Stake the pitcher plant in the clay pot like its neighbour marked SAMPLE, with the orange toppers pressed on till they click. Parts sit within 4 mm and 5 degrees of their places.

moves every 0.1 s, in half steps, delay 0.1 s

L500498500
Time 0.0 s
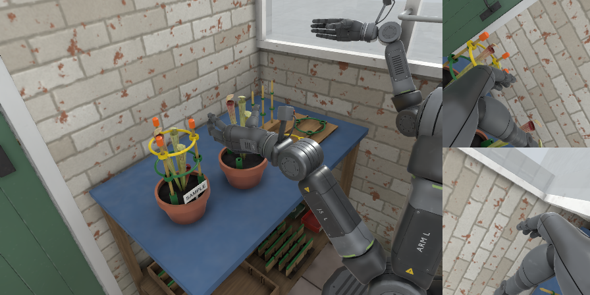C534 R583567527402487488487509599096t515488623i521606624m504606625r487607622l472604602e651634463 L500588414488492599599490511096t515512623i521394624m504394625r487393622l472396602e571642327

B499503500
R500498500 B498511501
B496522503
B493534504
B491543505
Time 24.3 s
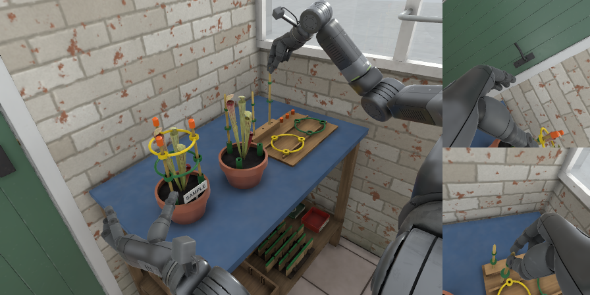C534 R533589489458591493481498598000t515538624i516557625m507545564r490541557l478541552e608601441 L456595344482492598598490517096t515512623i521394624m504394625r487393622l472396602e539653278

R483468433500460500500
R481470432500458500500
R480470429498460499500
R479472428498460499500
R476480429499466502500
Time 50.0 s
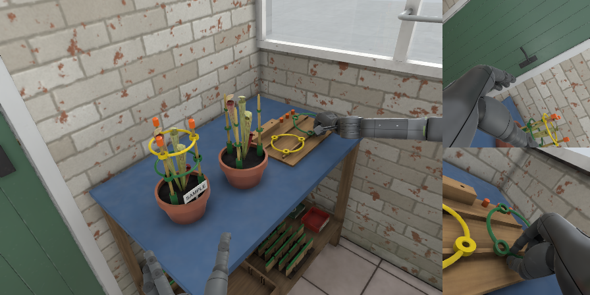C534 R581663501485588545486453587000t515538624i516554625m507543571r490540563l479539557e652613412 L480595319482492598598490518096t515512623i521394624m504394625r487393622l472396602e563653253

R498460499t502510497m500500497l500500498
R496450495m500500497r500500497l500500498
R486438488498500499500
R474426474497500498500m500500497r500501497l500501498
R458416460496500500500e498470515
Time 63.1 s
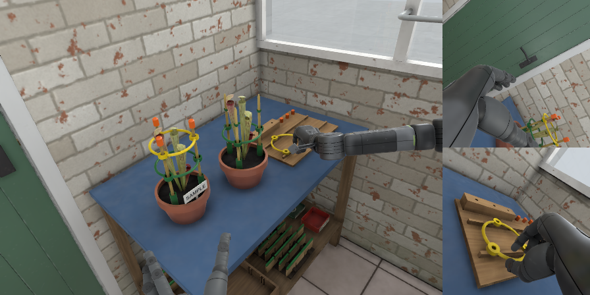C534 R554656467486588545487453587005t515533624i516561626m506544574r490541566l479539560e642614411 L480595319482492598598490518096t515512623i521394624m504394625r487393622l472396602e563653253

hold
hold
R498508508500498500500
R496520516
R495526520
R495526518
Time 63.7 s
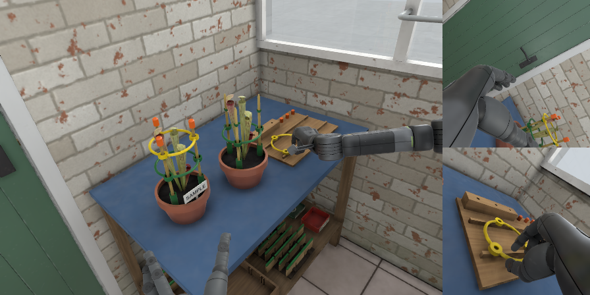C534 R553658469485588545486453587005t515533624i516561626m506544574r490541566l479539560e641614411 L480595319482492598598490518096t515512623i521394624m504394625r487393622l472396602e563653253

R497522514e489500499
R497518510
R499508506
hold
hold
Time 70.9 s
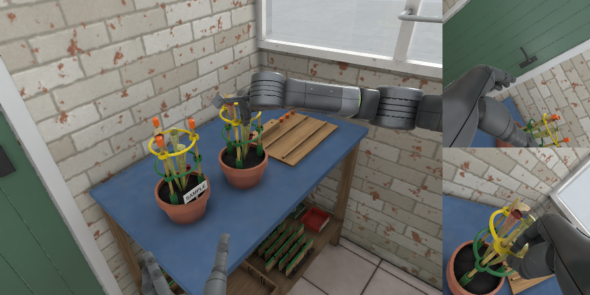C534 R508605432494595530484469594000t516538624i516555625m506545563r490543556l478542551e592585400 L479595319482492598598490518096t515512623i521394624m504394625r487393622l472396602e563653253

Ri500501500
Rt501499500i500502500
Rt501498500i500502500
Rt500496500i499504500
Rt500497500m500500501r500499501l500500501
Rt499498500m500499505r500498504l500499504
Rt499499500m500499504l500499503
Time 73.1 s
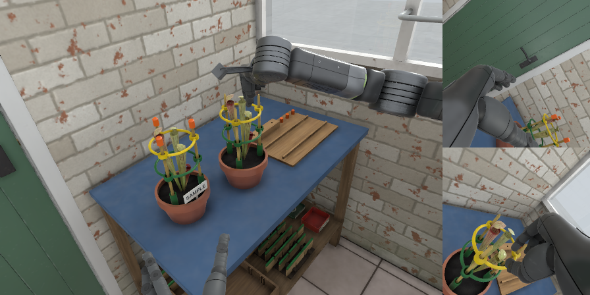C534 R511586431494595530484469594005t515533624i515562626m507543574r490540566l479539560e592576401 L479595319482492598598490518096t515512623i521394624m504394625r487393622l472396602e563653253

R583498584
R582500586
R583504584496502502500e578512544
R581510580494502506500e579514538
R582524579489502512500e584524534
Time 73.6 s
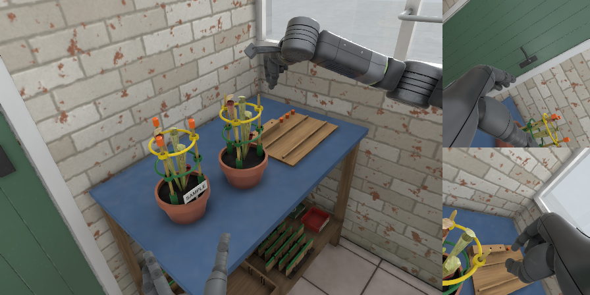C534 R529584450493595530485470594005t515533624i515562626m507543574r490540566l479539560e609578413 L480595319482492598598490518096t515512623i521394624m504394625r487393622l472396602e563653253

R581536576486504517500e585534528
R576548569480506523500e587542522
R569554560477506528500e582544514
R566558554476506530500e583544508
R562558549476506530500
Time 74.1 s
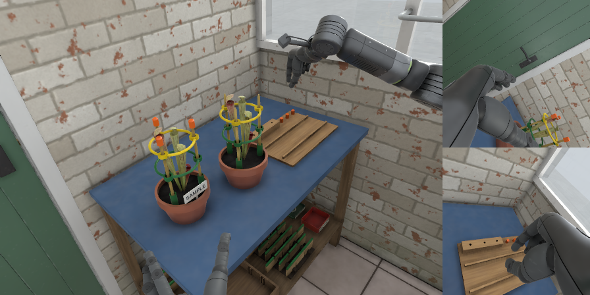C534 R547594468479596517492481598005t515533624i515562626m507543574r490540566l479539560e629586420 L480595319482492598598490518096t515512623i521394624m504394625r487393622l472396602e563653253

R554556542478506527500
R545546537480504523500
R534534526486502517500
R524522518490502513500
R512510507
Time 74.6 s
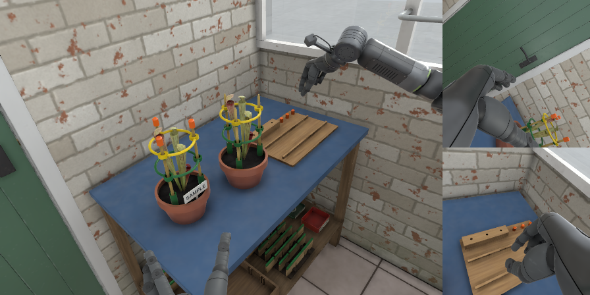C534 R559606478460592501498498600005t515533624i515562626m507543574r490540566l479539560e644594420 L480595319482492598598490518096t515512623i521394624m504394625r487393622l472396602e563653253

hold
hold
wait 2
R498498499
R495498497
hold
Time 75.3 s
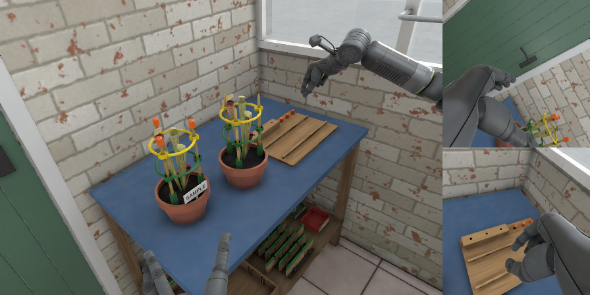C534 R560608479457590499499500600005t515533624i515562626m507543574r490540566l479539560e646595419 L480595319482492598598490518096t515512623i521394624m504394625r487393622l472396602e563653253

R498498496
hold
hold
hold
B505500502
B516500507
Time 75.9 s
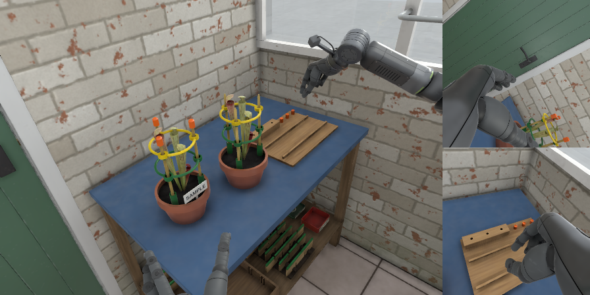C534 R559608478457590499499500600005t515533624i515562626m507543574r490540566l479539560e645595419 L480595319481492598598490518096t515512623i521394624m504394625r487393622l472396602e563653253

B530499513
R490506506498500499500 B542499519
B552499523
B556500525
B557500525
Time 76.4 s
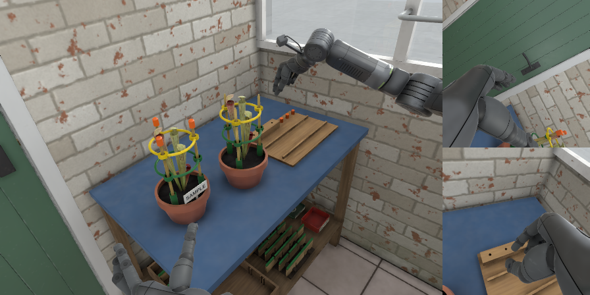C534 R534608489458590496492501600005t515533624i515562626m507543574r490540566l479539560e626595433 L464595325475492597597490524096t515512623i521394624m504394625r487393622l472396602e553653263

B554500525
B546499521
B535499516
B522499510
hold
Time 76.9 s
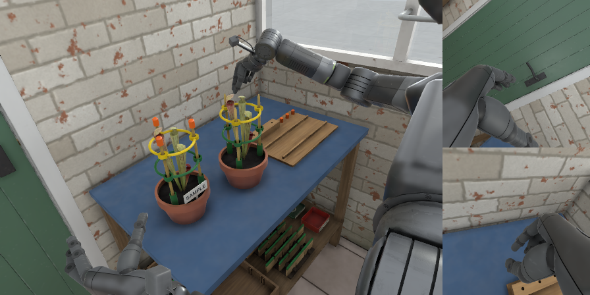C534 R501609500458591493485501599005t515533624i515562626m507543574r490540566l479539560e596595452 L444595331468492594595490531096t515512623i521394624m504394625r487393622l472396602e537653275

hold
hold
hold
hold
R495502502
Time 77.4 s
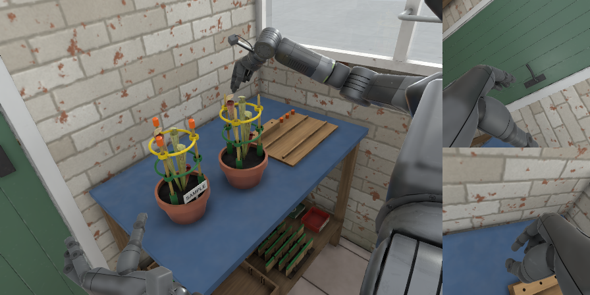C534 R501608499458590493484500599005t515533624i515562626m507543574r490540566l479539560e594595453 L445594330468492594594490531096t515512623i521394624m504394625r487393622l472396602e536653276

hold
hold
hold
hold
hold
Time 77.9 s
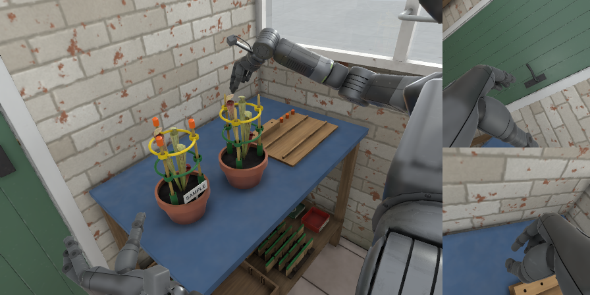C534 R501608499458590493484500599005t515533624i515562626m507543574r490540566l479539560e594595453 L444594330468492594594490531096t515512623i521394624m504394625r487393622l472396602e536653277

R512504507500502500500t500496501i500503500
R528512516500504500500t500495501i500504500
R548522529500508500500t500496500
R560530536500510500500
R575538547501512498500
R581542551501512498500
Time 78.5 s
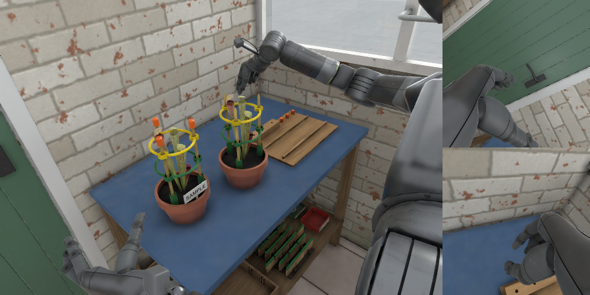C534 R508612504458590495489500599012t515528624i516566626m507544574r490540566l479539560e600597453 L444595330468492594594490531096t515512623i521394624m504394625r487393622l472396602e536653277

R584544555501512498500
R586544556501514498500
R586544556501514498500
R587544554498514499500e553494496
R587544554498514499500
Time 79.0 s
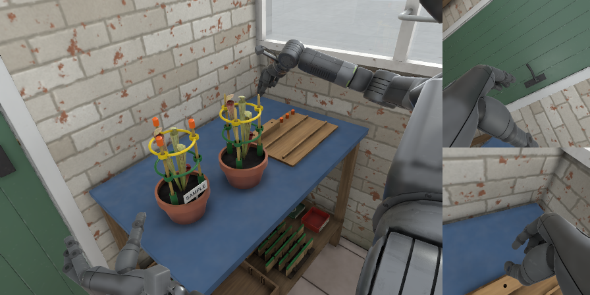C534 R529623518459591500500500600012t515528624i516566626m507544574r490540566l479539560e614599453 L444594330468492594594490531096t515512623i521394624m504394625r487393622l472396602e536653277

R586544556501514498500
R584544555501514498500
R584544555501514498500
R584544555501514498500
R584544555501514498500
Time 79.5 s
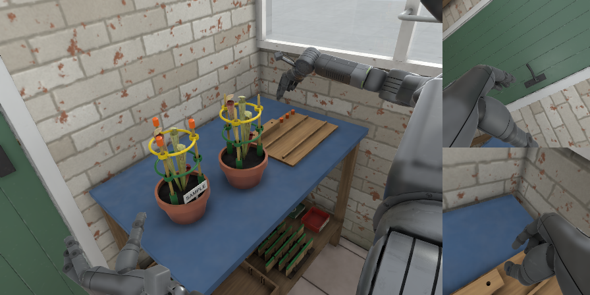C534 R549635532460591504511501599012t515528624i516566626m507544574r490540566l479539560e624598451 L444594330468492594594490531096t515512623i521394624m504394625r487393622l472396602e536653276

R586544556501514498500
R582546554501514498500
R566550542501512498500
R546554528501508498500
R523548516
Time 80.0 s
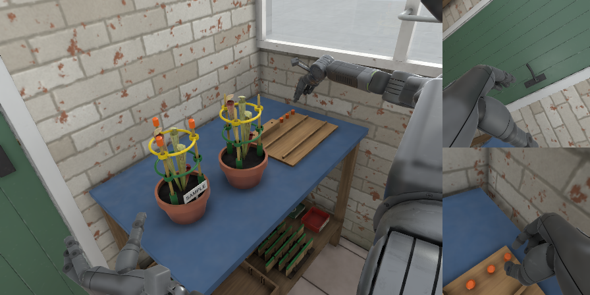C534 R569647546461592509522500598012t515528624i516566626m507544574r490540566l479539560e625599451 L445594330468492594594490531096t515512623i521394624m504394625r487393622l472396602e536653276

R509538505500502500500
R500520500
hold
R498498499
hold
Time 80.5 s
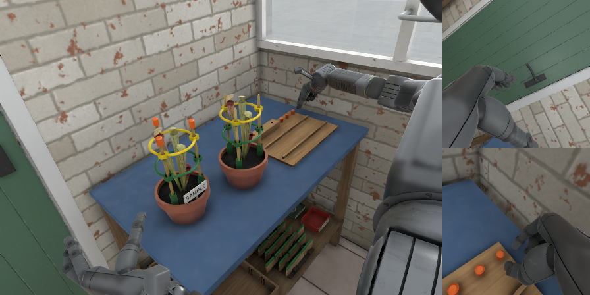C534 R573655548462592509524500597012t515528624i516566626m507544574r490540566l479539560e622602450 L444594330468492594594490531096t515512623i521394624m504394625r487393622l472396602e536653276

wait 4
R498496499
hold
hold
hold
R491512504
R486524508501500498500
R481534510
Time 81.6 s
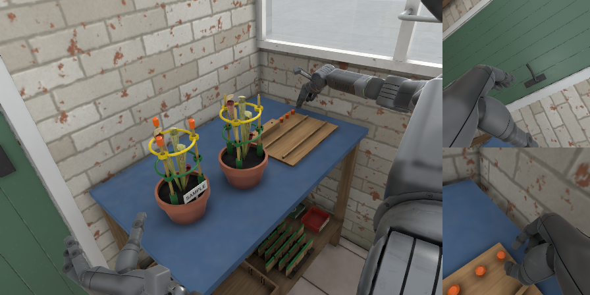C534 R572656549462592509524500597012t515528624i516566626m507544574r490540566l479539560e621602450 L445594330468492594594490531096t515512623i521394624m504394625r487393622l472396602e536653276

R483530509
R485526505
R486520504
R491512500
hold
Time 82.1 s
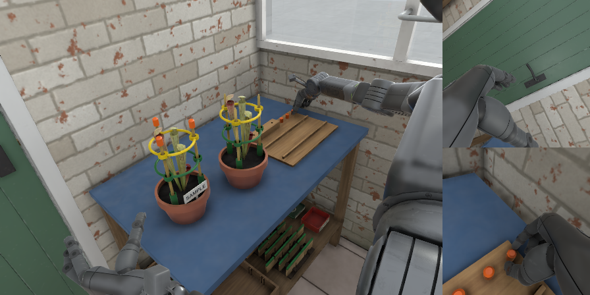C534 R568663551462592509524500597012t515528624i516566626m507544574r490540566l479539560e611604451 L444594330468492594594490531096t515512623i521394624m504394625r487393622l472396602e536653276

hold
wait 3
Rt500505500i500495500
hold
Ri500494500
Rt500504500i501494500
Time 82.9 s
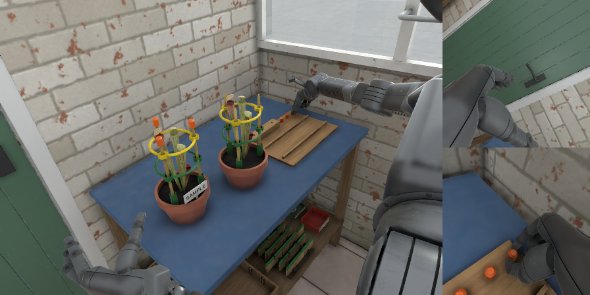C534 R568664551462592510524500597007t515531624i516562626m507544574r490540566l479539560e610605451 L444594330468492594594490531096t515512623i521394624m504394625r487393622l472396602e536653276

Rt500499500i500497500
Rt500504499i500495498m500500499r500500499l500500499
Rt501509497i501492496m500500497r500500497l501500497
Ri501493497
R498490499t501510497i501493498m500500497r500500497l501501497
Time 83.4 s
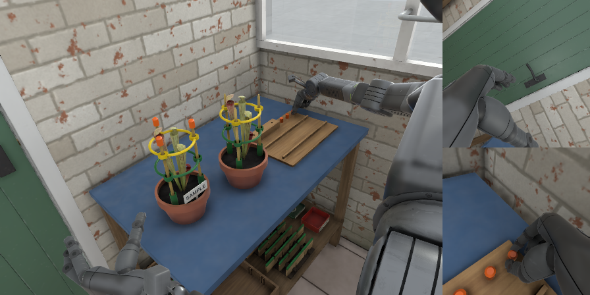C534 R568664551462592510524500597004t515532624i516559625m507544573r490540565l479539559e610605451 L444594330468492594594490531096t515512623i521394624m504394625r487393622l472396602e536653276

R498474499i501492498m500500497r500500497l501501497
R498452496m500500497
R492434486502498501500t500508498m500500497r500500497l500500498e546480503
R482422471502492501500
R467420449499484502500m500500497r500500497l500500498
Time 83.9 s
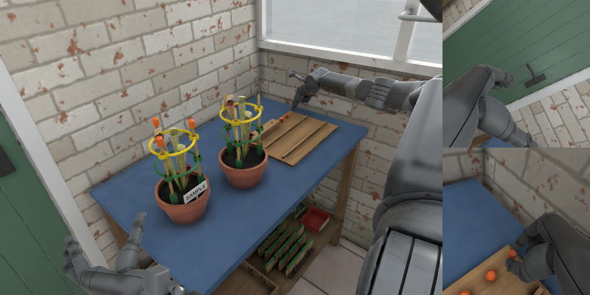C534 R567656550462592510524499597004t515533624i516559625m507544569r491540561l479540554e615603451 L444594330468492594594490531096t515512623i521394624m504394625r487393622l472396602e536653276

R456420436497478501500
R451420428500476500500t501509498m500500497r499501498l500501498
R449420427500474500500
R449422427500474500500m500501497r500501499
R448422429498474499500
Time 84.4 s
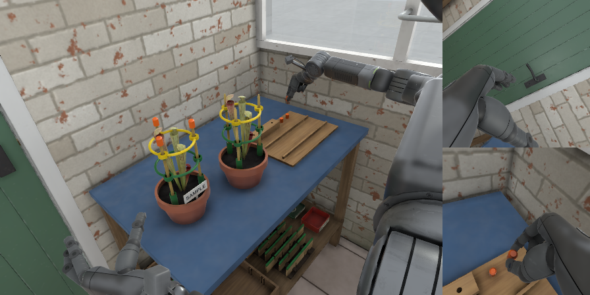C534 R558637535461592504508499600004t515533624i516559625m507544565r490541557l479540552e628597451 L444594330468492594594490531096t515512623i521394624m504394625r487393622l472396602e536653276

R446420428500474500500r500501499l500501499
R447420426499474502500
R449420427499476502500
R449422427498476499500
R448422429500476500500t502508498r500501499e485482510
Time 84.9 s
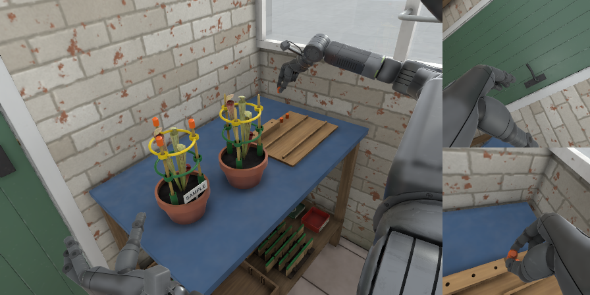C534 R546619518461592496487499599004t515533624i516559625m507545563r490542556l478542551e631592451 L444594330468492594594490531096t515512623i521394624m504394625r487393622l472396602e536653276

R446422428500474500500
R450422430500476500500
R449422427500474500500
R449422427500476500500
R446424425498474499500
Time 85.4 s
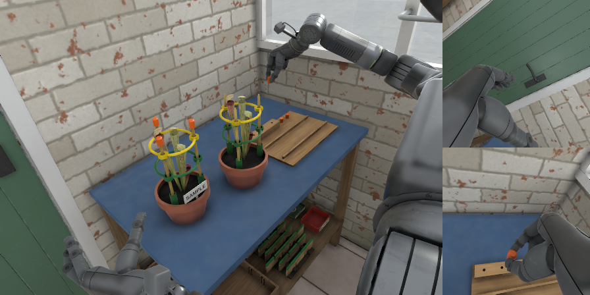C534 R534600500463592488467499595004t516533624i516559625m507545563r490543556l478542551e626589453 L444594330468492594594490531096t515512623i521394624m504394625r487393622l472396602e536653277

R443426426498474499500
R437436425500474500500
R432446422500474500500
R424460420500472500500
R418472421500472500500
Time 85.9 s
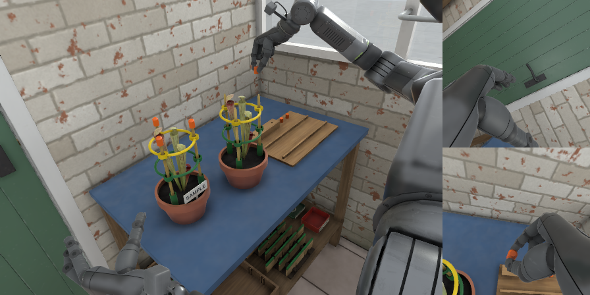C534 R520584482466592480448499585004t516533624i516559625m507545563r490543556l478542551e611587456 L444594330468492594594490531096t515512623i521394624m504394625r487393622l472396602e536653277

R415484422500474500500
R413492423500474500500e425494494
R420504430499476502500
R437518446499480502500
R459530463500488500500
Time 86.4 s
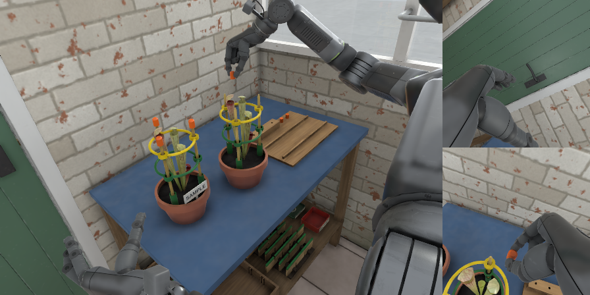C534 R500581463472592473430499572004t516533624i516559625m507545563r490543556l478542551e593586455 L444595330468492594594490531096t515512623i521394624m504394625r487393622l472396602e536653277

R480534482502494501500
R495526493t500509497
hold
R500502500
hold
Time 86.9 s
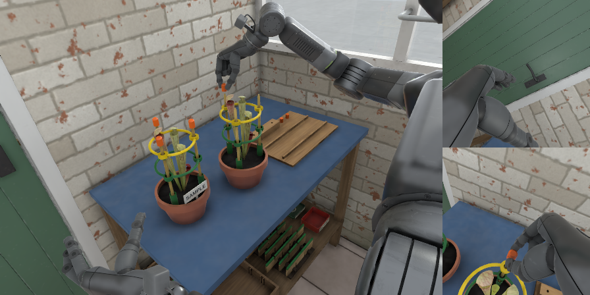C534 R495587458473592472426499567004t515533624i516559625m507545563r490543556l478542551e590589454 L444595330468492594594490531096t515512623i521394624m504394625r487393622l472396602e536653277

hold
R501498498
hold
R501502498
R499510497499500497500
R499516497
R499518497
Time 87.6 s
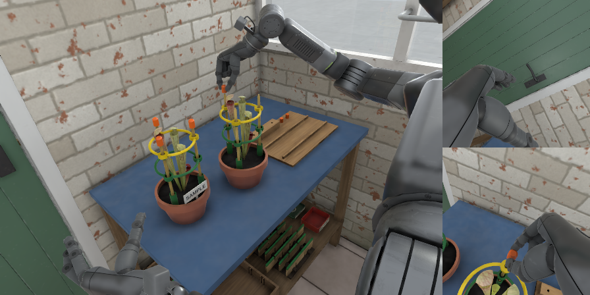C534 R495589458474592472426500567004t515533624i516559625m507545563r490543556l478542551e590590454 L444595330468492594594490531096t515512623i521394624m504394625r487393622l472396602e536653277

R501518498
R501516498
R501510498
R500504500
hold
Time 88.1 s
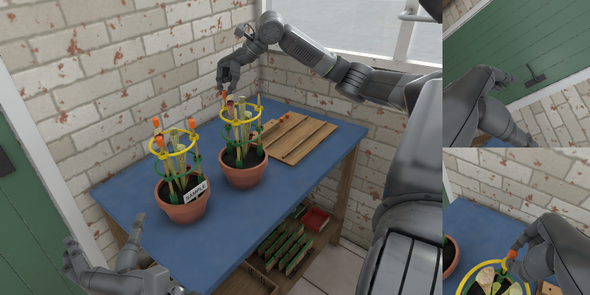C534 R495593458474592472426500567004t515533624i516559625m507545563r490543556l478542551e591592454 L444595330468492594594490531096t515512623i521394624m504394625r487393622l472396602e536653277

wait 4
R502498497
hold
hold
hold
Rt501506498i501494498
Rt500502500i500498500
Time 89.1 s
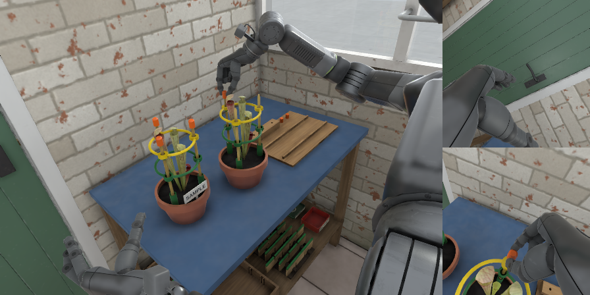C534 R495593458474592472426500567004t515533624i516559625m507545563r490543556l478542551e592592454 L444595330468492594594490531096t515512623i521394624m504394625r487393622l472396602e536653277

Rt500499500i500501500
Rt500499500i500501500
Rt500498500i500502500
Rt500498500i500502500
hold
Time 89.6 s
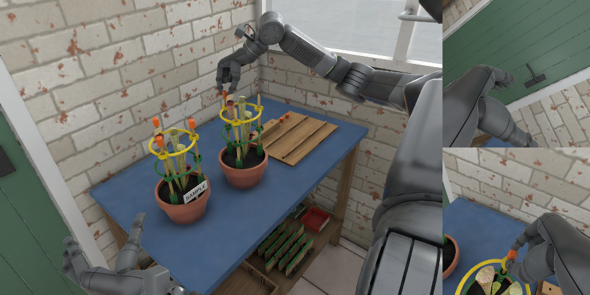C534 R495593458474592472426500567008t515531624i516562626m507545563r490543556l478542551e592592454 L444595330468492594594490531096t515512623i521394624m504394625r487393622l472396602e536653277

Ri499502500m500500502r500498502l500499501
Rm500499507r500498506l500498505
Rm500499505r500499505l500499504
Rm500497505r500499503l501499506
R501494498505500496500m499498504r500500505
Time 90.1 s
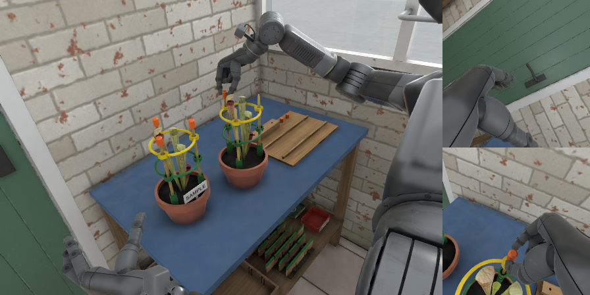C534 R495593458474592472426500567009t515530624i515564626m507544568r490541561l478540555e592592454 L444595330468492594594490531096t515512623i521394624m504394625r487393622l472396602e536653277

R499492497509500492500l501499504
R498488496514500487500l500500502
R496486495519500483500m500501502r500500502
R494482494522500478500
R494480494525500477500
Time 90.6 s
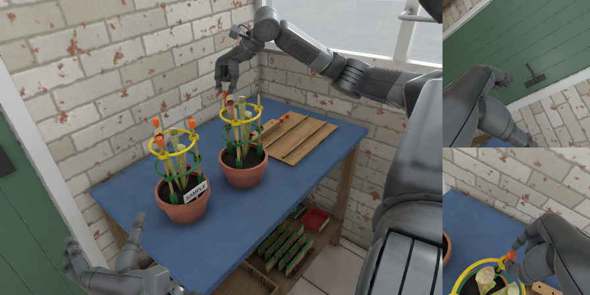C534 R495591458483597482426500567009t515530624i515564626m506542572r490540566l479539559e588589454 L444595330468492594594490531096t515512623i521394624m504394625r487393622l472396602e536653277

R494480494524500479500m500501501
R497482494520500481500m500501501
R498488495515500486500m500501501
R499492497510500490500
R500494500506500494500
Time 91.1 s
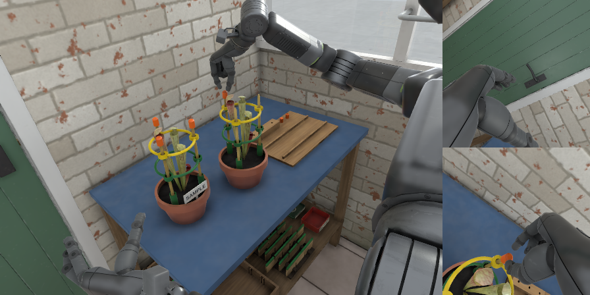C534 R494588458498600498426500567009t515530624i515564626m506543574r490540566l479539559e580581452 L444595330468492594594490531096t515512623i521394624m504394625r487393622l472396602e536653277

hold
R501498498
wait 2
Rt500504500i501493499
hold
Rt500504500i501494500
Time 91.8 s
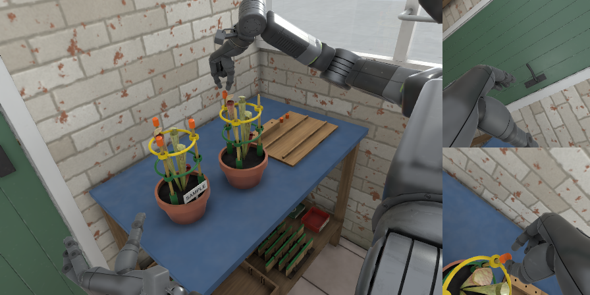C534 R494588458500600499426500567006t515532624i515561625m506544574r490540566l479539559e579580452 L444595330468492594594490531096t515512623i521394624m504394625r487393622l472396602e536653277

Rt500504500i500496500
Rt500504500i500496500
Rt500504500i501495500
Rt500504500i501495500
Rt500504500
